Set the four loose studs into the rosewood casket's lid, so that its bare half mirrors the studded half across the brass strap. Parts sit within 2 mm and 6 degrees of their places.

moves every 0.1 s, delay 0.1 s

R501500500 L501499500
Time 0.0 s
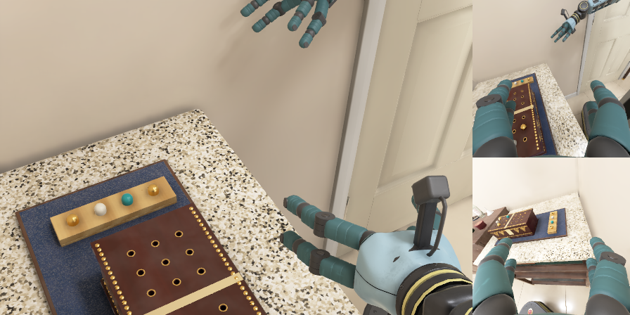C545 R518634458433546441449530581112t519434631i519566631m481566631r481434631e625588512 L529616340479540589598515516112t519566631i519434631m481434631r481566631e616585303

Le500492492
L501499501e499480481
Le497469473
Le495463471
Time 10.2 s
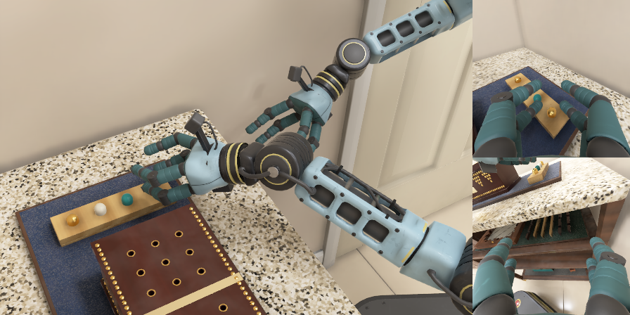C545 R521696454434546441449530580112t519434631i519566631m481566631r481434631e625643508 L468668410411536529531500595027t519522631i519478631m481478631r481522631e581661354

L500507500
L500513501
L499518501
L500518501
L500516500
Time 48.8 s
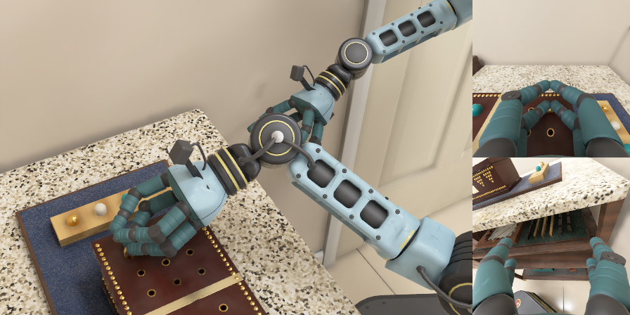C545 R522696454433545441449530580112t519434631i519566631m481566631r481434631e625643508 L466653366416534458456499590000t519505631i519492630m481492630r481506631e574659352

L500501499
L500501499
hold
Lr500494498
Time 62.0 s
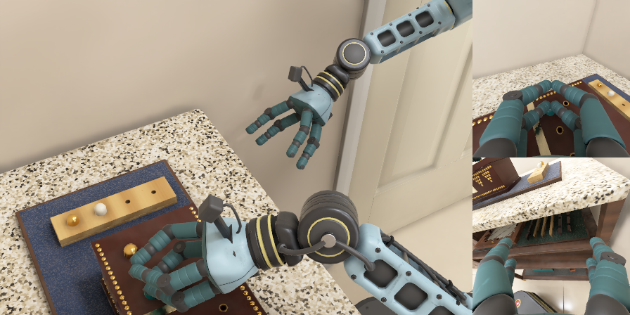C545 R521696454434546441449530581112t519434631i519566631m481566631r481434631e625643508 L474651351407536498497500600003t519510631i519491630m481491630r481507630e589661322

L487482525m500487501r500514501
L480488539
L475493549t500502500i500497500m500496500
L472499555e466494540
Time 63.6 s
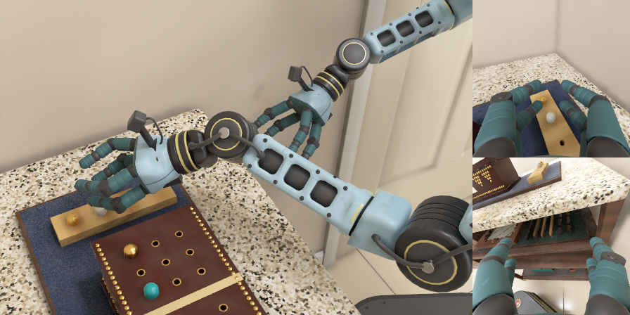C545 R521696454434546441449530581112t519434631i519566631m481566631r481434631e625643508 L448666401407536497497500600027t519522631i519478631m481478631r481521631e563650360

L502511499
L501507499
hold
hold
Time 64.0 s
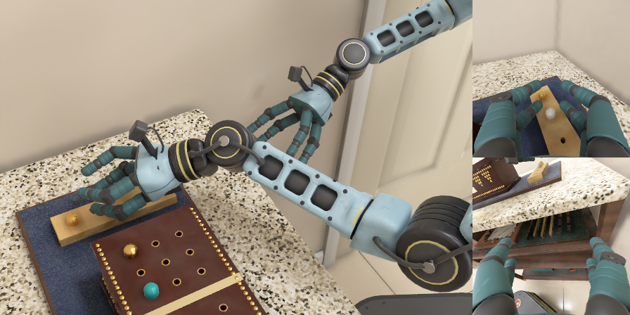C545 R521696454434546441449530580112t519434631i519566631m481566631r481434631e625643508 L448669401407536498497500600027t519522631i519478631m481478631r481521631e563650360

hold
L502504499
L502509499
L502513499
L501513499
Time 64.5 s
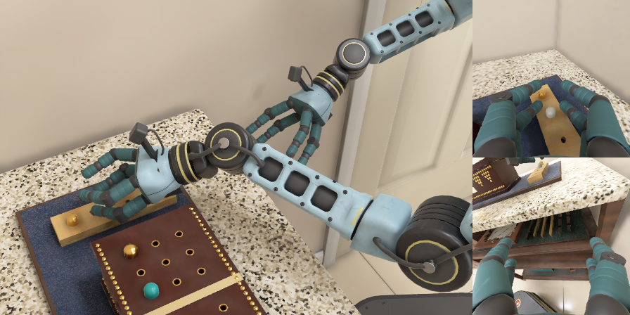C545 R521696454434546441449530580112t519434631i519566631m481566631r481434631e625643508 L448671401407536498497500600027t519522631i519478631m481478631r481521631e564650360

L501511499
L501508499
hold
hold
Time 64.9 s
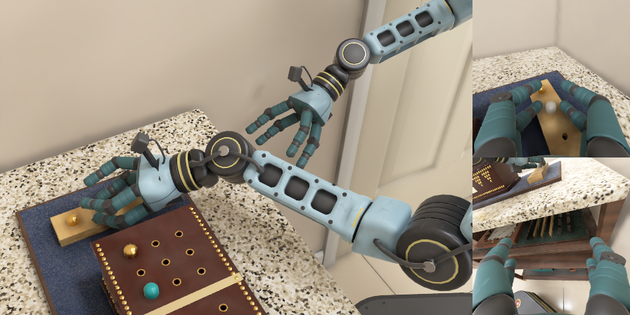C545 R521696454434546441449530580112t519434631i519566631m481566631r481434631e625643508 L448675401407536498497500600027t519522631i519478631m481478631r481521631e564650360

L501501499
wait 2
L501500499t500495500i500505500m500505500r500494500
hold
L501499499t500495500i500505500m500505500
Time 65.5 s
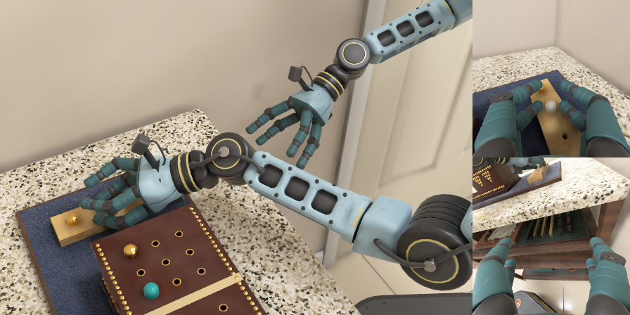C545 R521696454434546441449530580112t519434631i519566631m481566631r481434631e625643508 L448675401407536498497500600021t519518631i519481631m481481631r481520632e564650360

Lt500495500i500505500m500505500r500493499
Lt500495500i500505500m500505500r500493499
Lt500495500i500505500m500505500r500493499
Lt500495500i500505500m500501500r500499500
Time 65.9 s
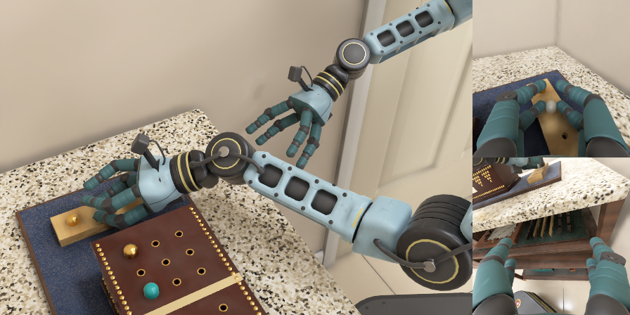C545 R521696454434546441449530581112t519434631i519566631m481566631r481434631e625643508 L448675401407536498497500600010t519513631i519487631m481484632r481515632e564650360

Lt500495500i500505500m500500499r500499499
Lt500495500i500505500m500500499
Lt500495500i500505500
Lt500496500i500505500
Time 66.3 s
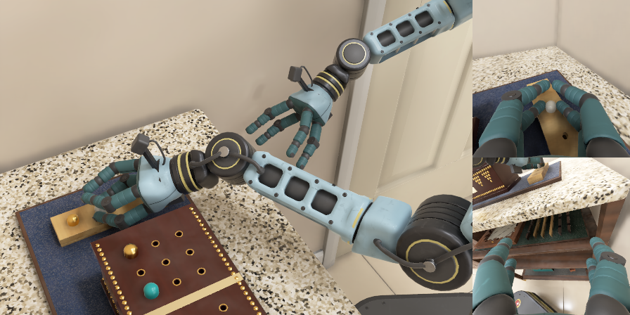C545 R521696454434546441449530580112t519434631i519566631m481566631r481434631e625643508 L448675401407536498497500600000t519507631i519492631m481484631r481516631e564650360

Lt500498498i500504498m500506498r500494498
Lt500496497i500508496m500511497r500490497
Lt500498498i500504497m500506498r500494498
L501494499i500503498
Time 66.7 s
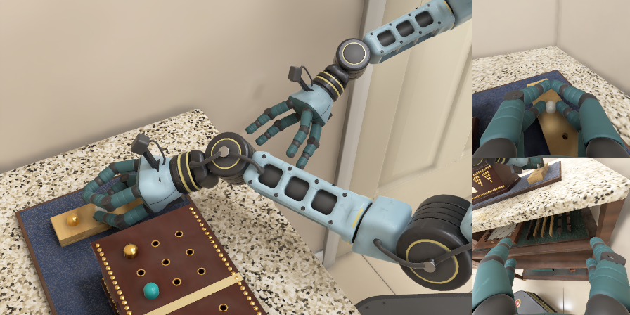C545 R521696454434546441449530580112t519434631i519566631m481566631r481434631e625643508 L448675401407536498497500600000t519506630i519494631m481485631r481514631e564650360

L501488499
L502478498
L503470497e499501494
L508458491e501504489
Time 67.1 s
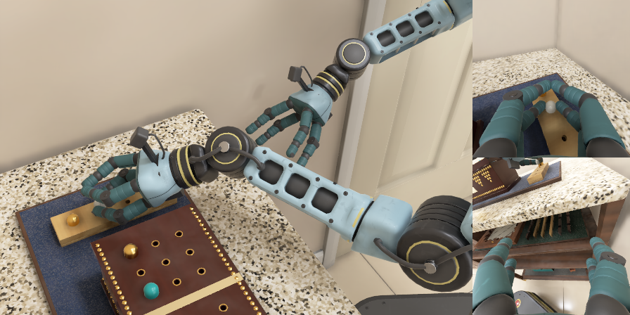C545 R521696454434546441449530580112t519434631i519566631m481566631r481434631e625643508 L448669400407536498497500600000t519506630i519493630m481484631r481514631e564651359

L514450483e504507484
L523449473e510511479
L530452466
L535460459
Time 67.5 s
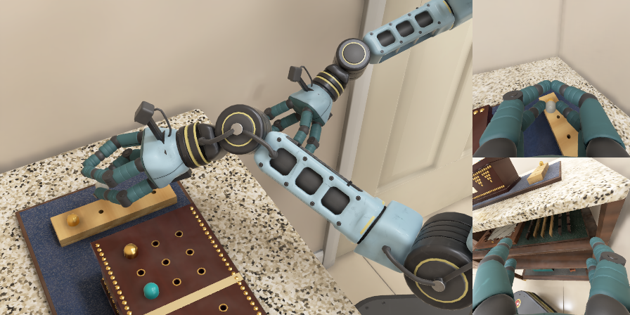C545 R521696454434546441449530580112t519434631i519566631m481566631r481434631e625643508 L454653393407536498498500600000t519506630i519493630m481484631r481514631e567654353

L539467455
L540476452e526515465
L540484453e528513465
L534494460e527511469
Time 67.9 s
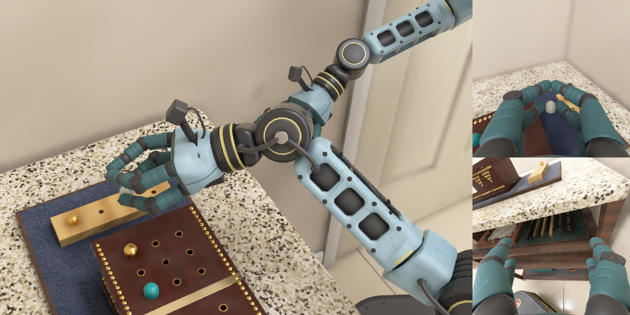C545 R521696454434546441449530580112t519434631i519566631m481566631r481434631e625643508 L467644378407536498498500600000t519506630i519493630m481484631r481514631e575659342

L526502469e524508476
L516508480
L508511489
L503512496
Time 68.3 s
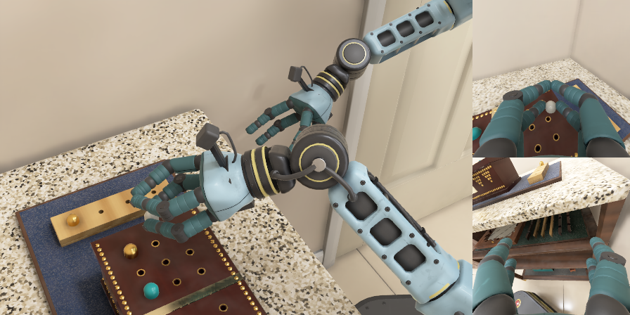C545 R521696454434546441449530580112t519434631i519566631m481566631r481434631e625643508 L473645370407536498498500600000t519506630i519493630m481484631r481514631e582662335

L501512498
L501508499
hold
hold
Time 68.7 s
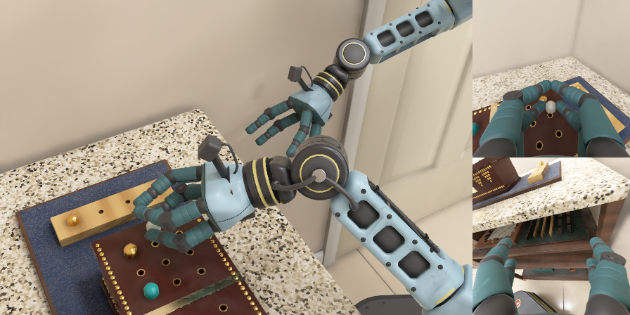C545 R521696454434546441449530581112t519434631i519566631m481566631r481434631e625643508 L473649370407536498497500600000t519506630i519493630m481484631r481514631e583662335

hold
hold
L501504499
L501507499
L501510499
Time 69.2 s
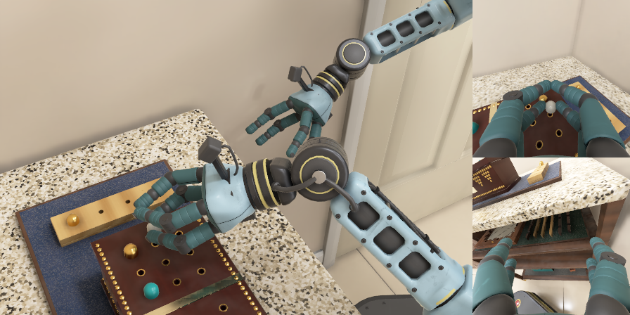C545 R521696454434546441449530581112t519434631i519566631m481566631r481434631e625643508 L474650370407536498497500600000t519506630i519493630m481484631r481514631e584662335

L500510499
L500509499
L501507499
L501505500
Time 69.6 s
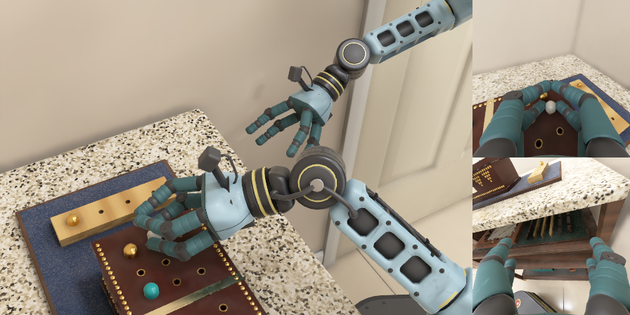C545 R521696454434546441449530581112t519434631i519566631m481566631r481434631e625643508 L473653370407536498497500600000t519506630i519493630m481484631r481514631e585663335

L501504500
hold
L501502499
L501498499
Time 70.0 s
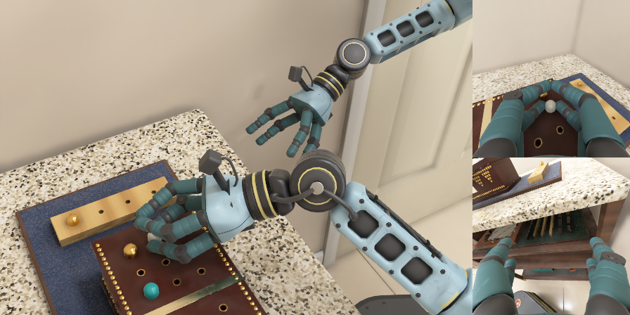C545 R521696454434546441449530581112t519434631i519566631m481566631r481434631e625643508 L473654370407536498497500600000t519506630i519493630m481484631r481514631e586663335

L501493499
L501490499
L501488499e494498498
L502490499
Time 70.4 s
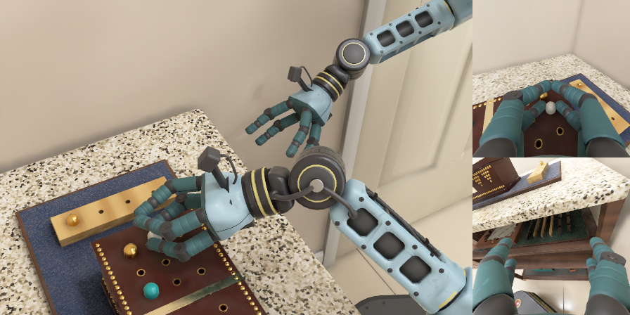C545 R521696454434546441449530581112t519434631i519566631m481566631r481434631e625643508 L473652370407536498497500600000t519506630i519493630m481486630r481513630e585663335

L502494499
L501497499
hold
Lt500498501i500503501m500501502r500499502
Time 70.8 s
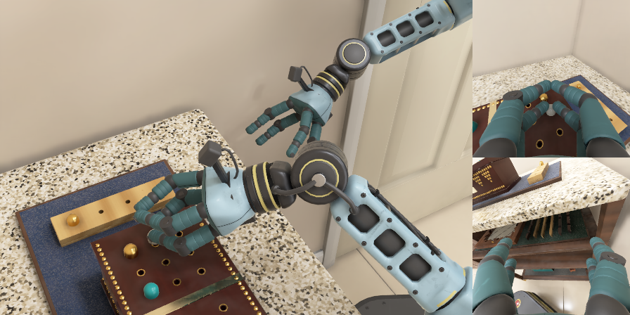C545 R521696454434546441449530581112t519434631i519566631m481566631r481434631e625643508 L473650370407536498497500600000t519506630i519493630m481489629r481510629e584662335

hold
Lm500502502r500499502
Lm500504500r500496500
L501501499m500505500r500495500
L501504499t500497499i500505498m500502499r500498499
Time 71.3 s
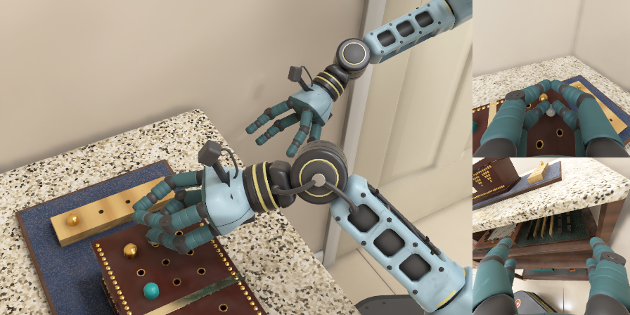C545 R521696454434546441449530581112t519434631i519566631m481566631r481434631e625643508 L473650370407536498497500600000t519506632i519493632m481492631r481508631e584662335

L501506499t500494498i500508497m500505498r500496498
L501508498t500495498
L500511498t500495498r500496498
L500513498
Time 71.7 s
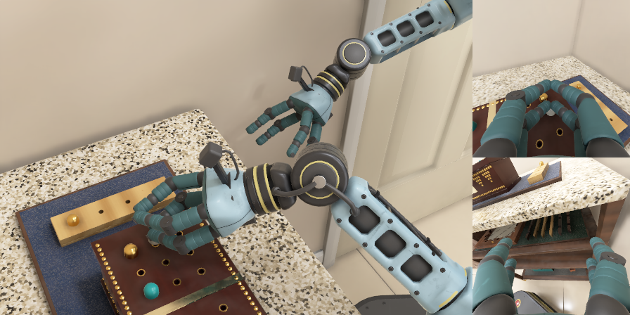C545 R521696454434545441449530580112t519434631i519566631m481566631r481434631e625643508 L474651370407535498498500600000t519506632i519493632m481493631r481507631e585663334

L499514499i500507496
L499513499t500496497
L500513499r500495498
L500516498t500497498i500506497
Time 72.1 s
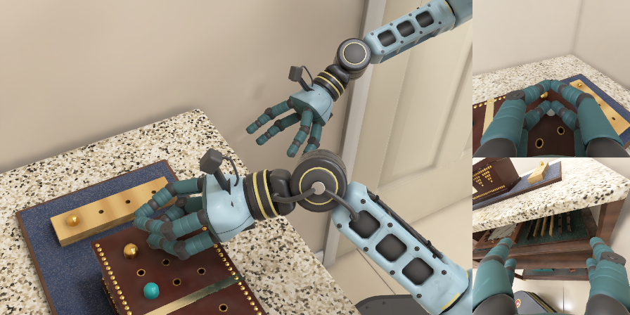C545 R521696454433545441449530580112t519434631i519566631m481566631r481434631e625643508 L474653370406535498498500600000t519505631i519493632m481493631r481507631e586663335

L499517498
hold
L499512498
L500505499
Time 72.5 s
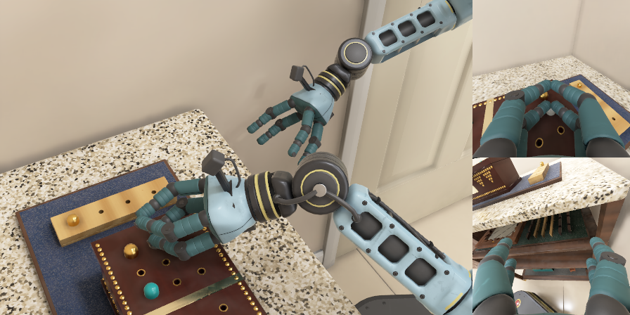C545 R521696454433545441449530580112t519434631i519566631m481566631r481434631e625643508 L474653370406534498498500600000t519506631i519494631m481492631r481507631e586663335

L500501499t500497498i500505497e497499498
L500501499
hold
Li500505498
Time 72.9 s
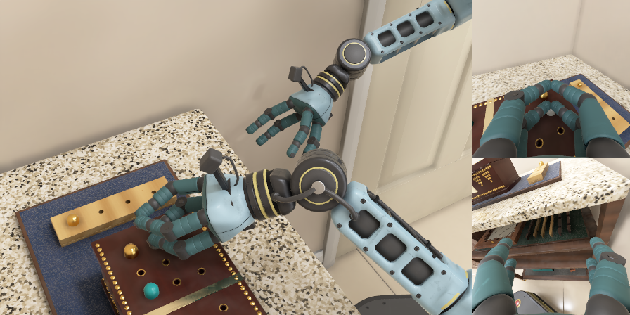C545 R521696454434546441449530581112t519434631i519566631m481566631r481434631e625643508 L473653370407536498497500600000t519506631i519494631m481493631r481507631e585663334

Lt500498499
hold
L501500500i500504498r500496498
L500494500t500503500i500499499m500500499r500500499
L498487502t500512500i500489500m500492500r500508500
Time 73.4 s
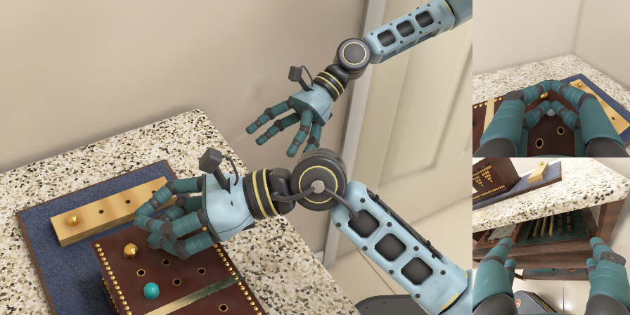C545 R521696454434546441449530580112t519434631i519566631m481566631r481434631e625643508 L473653370407536498497500600000t519507631i519493631m481492631r481507630e585663334

L488483508500499500500t500517500i500483500m500487500r500514500
L477484517500497500500i500484501m500487501r500513501
L464488526500494500500i500490500
L455492533500492500500t500502500i500496500e456480541
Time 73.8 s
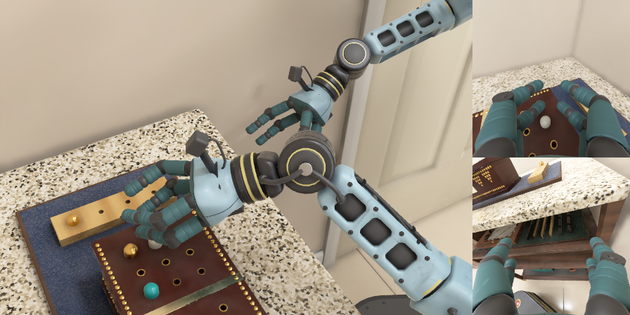C545 R521696454434546441449530581112t519434631i519566631m481566631r481434631e625643508 L467648374407536495494500600029t519523631i519478631m481480631r481519631e577660341

L450495538500491500500i500499500m500498500r500502500e454473544
L449498539500491501500e454466544
L451500538500492501500t500499501i500501500
L455503536500494501500
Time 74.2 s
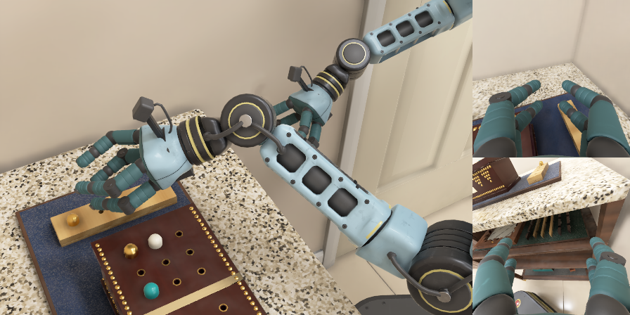C545 R521696454434546441449530581112t519434631i519566631m481566631r481434631e625643508 L449647387408536484483500599030t519523631i519477631m481479631r481521631e562650356

L464507529500496500500t500499500
L474510521t500499500i500501500
L485512512
L493512505
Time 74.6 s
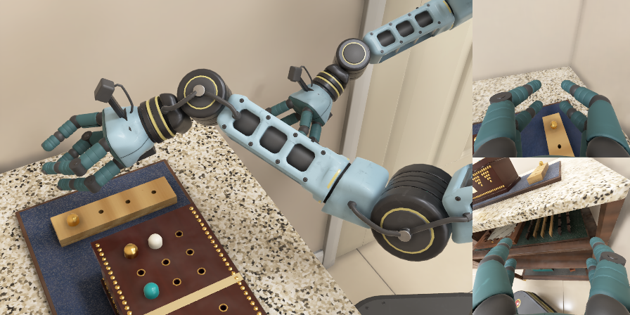C545 R521696454434546441449530581112t519434631i519566631m481566631r481434631e625643508 L439650395409536481479500598028t519522631i519478631m481479631r481521631e554639365

L498512501
L501511499
L501508499
hold
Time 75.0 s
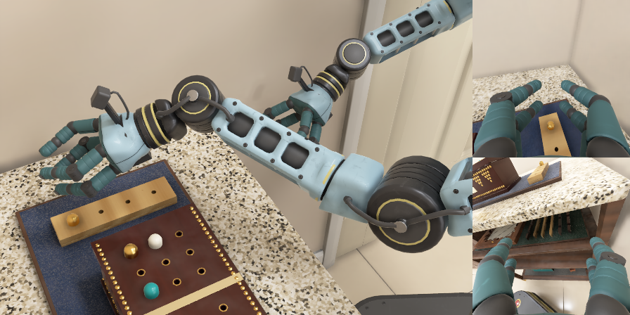C545 R521696454434546441449530580112t519434631i519566631m481566631r481434631e625643508 L438654395409536481480500598027t519522631i519478631m481479631r481521631e554639365

L501501499
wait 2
R501501499 L502501499
R501507499e500509500 L502507499e499508499
R501516499e500518500 L501516499e499517499
